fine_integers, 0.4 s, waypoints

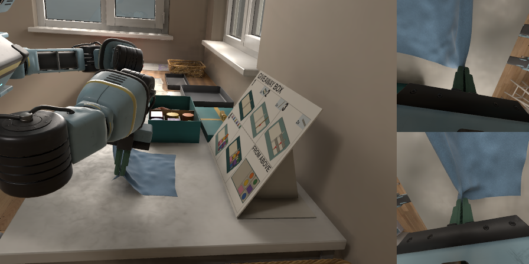R 492 -79 63, -16 6 -98, 99 1 -16, 2. L 465 139 83, -15 -13 -98, -99 0 16, 2. Base. Camera 552 -815 444, 15 92 -35, 99 -14 7
49238,-7885,6254,-21048,-21087,1101,226,46484,13881,8332,20886,-20636,-235,186,0,0,0

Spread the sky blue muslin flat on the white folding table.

45396,-7954,4373,-20573,-20651,2345,306,41731,13814,5227,20576,-20380,-1880,287,1,-51,-1
